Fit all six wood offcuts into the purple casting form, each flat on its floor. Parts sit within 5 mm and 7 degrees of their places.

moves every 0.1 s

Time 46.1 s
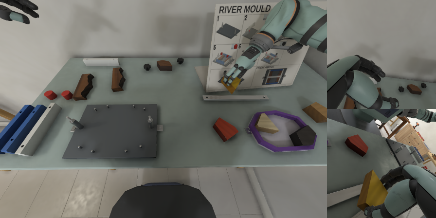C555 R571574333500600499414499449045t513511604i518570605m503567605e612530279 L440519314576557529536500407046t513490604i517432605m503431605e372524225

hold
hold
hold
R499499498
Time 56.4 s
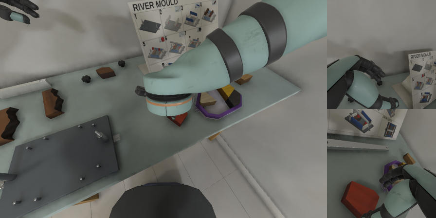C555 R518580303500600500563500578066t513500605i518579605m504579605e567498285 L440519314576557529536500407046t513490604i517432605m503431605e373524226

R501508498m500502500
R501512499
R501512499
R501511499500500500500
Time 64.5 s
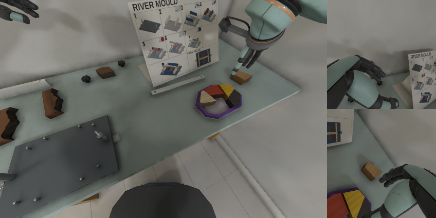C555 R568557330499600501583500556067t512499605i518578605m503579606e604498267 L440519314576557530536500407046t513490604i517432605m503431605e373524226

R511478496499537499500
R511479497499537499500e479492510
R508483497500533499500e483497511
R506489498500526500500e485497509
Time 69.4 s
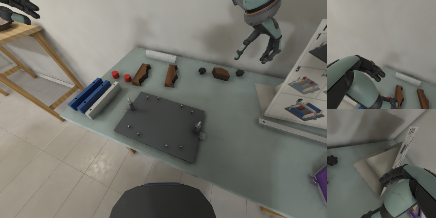C555 R574553336500600500599500486067t512499605i518578605m503579606e589497277 L440519314576557530536500407046t513490604i517432605m503431605e373524226

R502534547
R503539551501499500500
R503538545
R502533534
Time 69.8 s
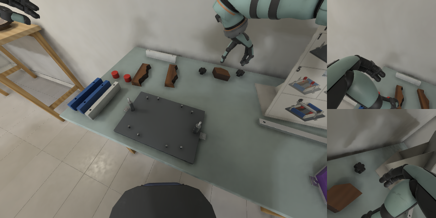C555 R575569357500600499599499486067t512499605i518578605m503579606e578513291 L440519314576557530536500407046t513490604i517432605m503431605e373524225

R501525520
R501517508
R501508501
hold
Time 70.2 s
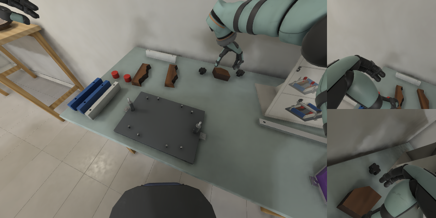C555 R575578363500600500599499487067t512499605i518578605m503579606e575520296 L440519314576557530536500407046t513490604i517432605m503431605e373524225

R501499499
hold
R501499499500499501500t500497500i500504500m500503500
R501501499
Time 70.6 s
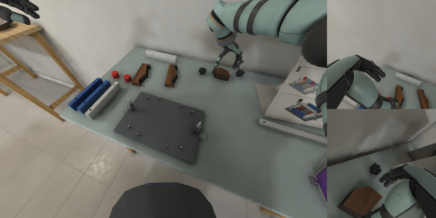C555 R575578363500600500599500488070t512498605i518581605m503581606e575521296 L440519314576557529536500407046t513490604i517432605m503431605e373524225

R501504498500499500500
R501509498500498500500
R501512498500497500500
R501513498
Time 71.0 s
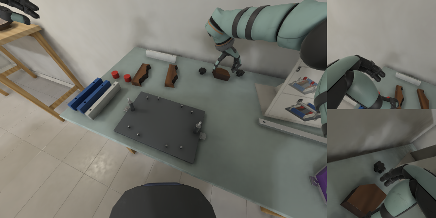C555 R575583363500600500600500491073t512496605i518582605m503582606e576522296 L440519314576557529536500407046t513490604i517432605m503431605e373524225

R501513498
R501509498
R501505498
hold
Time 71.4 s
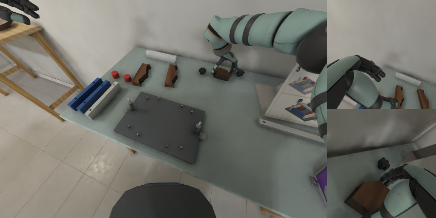C555 R575587363500600500600500491073t512496605i518582605m503582606e577524297 L440519314576557529536500407046t513490604i517432605m503431605e373524225

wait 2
Rt500505500i500494500m501495500
Rt500511500i500489500m501489500
Rt500511500i500488500m500489500
Rt500501500i499500500m500500499
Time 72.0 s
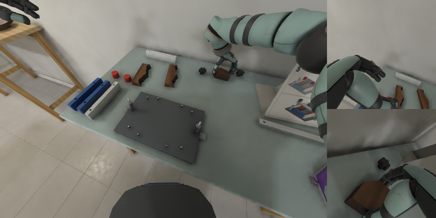C555 R575587363500600500600500491057t512504605i518573605m504574606e577525297 L440519314576557529536500407046t513490604i517432605m503431605e373524225

Rt500506500i499497500m500499499
Rt501514500i499493500m500497499
Rt501519499i500488500m500494500
Rm500494500
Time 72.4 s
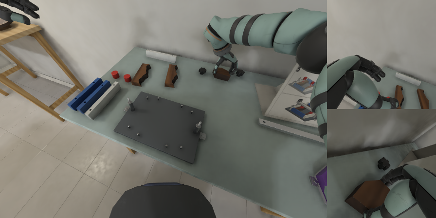C555 R575587363500600500600500491055t513506605i517573606m503574605e577525297 L440519314576557529536500407046t513490604i517432605m503431605e373524225

R500494499t501517498i500487499m500493499
R500486499m500493499
R497479493501502500500
R489472485501507500500i500489499
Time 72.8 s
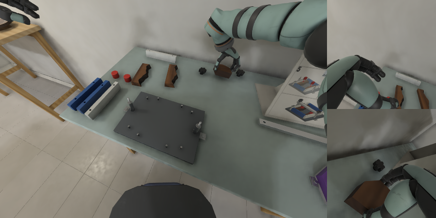C555 R573581361500600500599500488054t513506605i518572605m503573605e577521295 L440519314576557529536500407046t513490604i517432605m503431605e372524225

R481470476500514500500
R472472467499520501500
R467476461499523501500
R465479458499524500500
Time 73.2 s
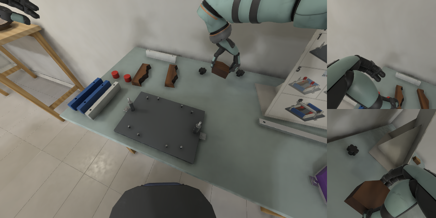C555 R561569347500600501591500459054t513506605i518572605m503573605e573511292 L440519314576557529536500407046t513490604i517432605m503431605e373524225

R464482458499524500500e493489495
R463484457499523501500
R464485456499523501500
R464486456499523500500e495492496
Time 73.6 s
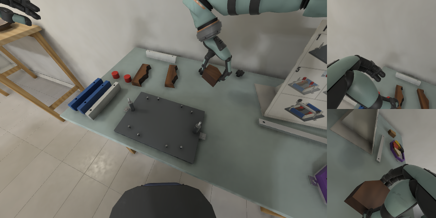C555 R544563329500600501571501430054t513506605i518572605m503573605e573506290 L440519314576557529536500407046t513490604i517432605m503431605e373524225

R463488456499524500500e494492496
R463489456499524501500e501500500
R463489456499523501500e505509505
R464491456499523501500e506515508
